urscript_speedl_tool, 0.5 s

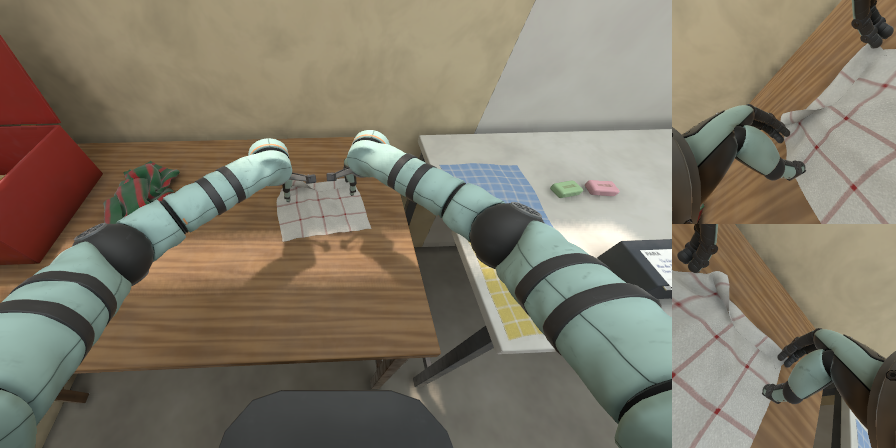R 40 522 537, 0 100 -1, -14 1 99, 38, tips 13 14 104, 18 65 105, 3 65 105. L -129 523 515, 0 100 0, 13 0 -99, 39, tips 12 -13 104, 18 -65 105, 3 -65 105. Base. Head 0 46. Camera 1375, 0 79 61, 100 0 0

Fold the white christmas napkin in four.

speedl(in_tool([0.008, 0.011, 0.063, 0.00, 0.00, -0.01]), a=5) # right
rq_move(134) # right
set_thumb([0.000, 0.000, 0.000]) # right
set_index([0.000, 0.000, 0.000]) # right
set_middle([0.000, 0.000, 0.000]) # right
speedl(in_tool([-0.002, -0.003, 0.061, 0.01, 0.00, -0.03]), a=5) # left
rq_move(130) # left
set_thumb([0.000, 0.000, 0.000]) # left
set_index([0.000, 0.000, 0.000]) # left
set_middle([0.000, 0.000, 0.000]) # left
set_base([0.000, 0.000, 0.000])
set_head([0.00, 0.00])
